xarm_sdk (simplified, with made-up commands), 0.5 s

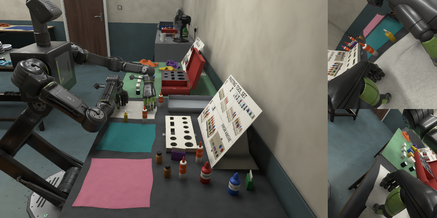R 334 136 15, 8 0 -100, -1 100 0, 48, tips 14 14 124, 21 76 125, 4 77 125, -12 75 122, -27 76 109. L 506 129 15, 10 -1 -100, 0 100 -1, 45, tips 15 -18 125, 21 -79 126, 4 -76 125, -12 -76 122, -28 -78 109. Base. Camera 594 -1121 620, 1 90 -44, 100 0 2
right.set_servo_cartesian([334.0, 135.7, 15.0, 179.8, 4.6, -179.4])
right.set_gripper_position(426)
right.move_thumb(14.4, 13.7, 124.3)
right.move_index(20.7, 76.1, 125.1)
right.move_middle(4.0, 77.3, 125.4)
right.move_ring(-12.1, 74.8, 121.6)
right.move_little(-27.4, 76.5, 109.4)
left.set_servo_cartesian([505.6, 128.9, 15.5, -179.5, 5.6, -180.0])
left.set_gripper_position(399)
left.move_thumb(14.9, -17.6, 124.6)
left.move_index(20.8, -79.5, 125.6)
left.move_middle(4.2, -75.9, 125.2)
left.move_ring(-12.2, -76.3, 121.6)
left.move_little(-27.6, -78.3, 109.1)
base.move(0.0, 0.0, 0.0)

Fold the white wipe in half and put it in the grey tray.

right.set_servo_cartesian([334.1, 135.0, 11.0, 180.3, 4.5, -179.4])
right.set_gripper_position(190)
right.move_thumb(15.2, 24.3, 124.0)
right.move_index(20.7, 71.6, 124.9)
right.move_middle(4.0, 74.5, 124.6)
right.move_ring(-12.1, 70.5, 121.6)
right.move_little(-27.4, 72.5, 109.4)
left.set_servo_cartesian([505.6, 131.6, 11.0, -180.4, 5.4, -179.9])
left.set_gripper_position(314)
left.move_thumb(14.7, -21.7, 124.0)
left.move_index(20.9, -71.2, 125.2)
left.move_middle(4.3, -71.6, 125.4)
left.move_ring(-13.2, -72.3, 121.5)
left.move_little(-27.7, -73.2, 109.1)
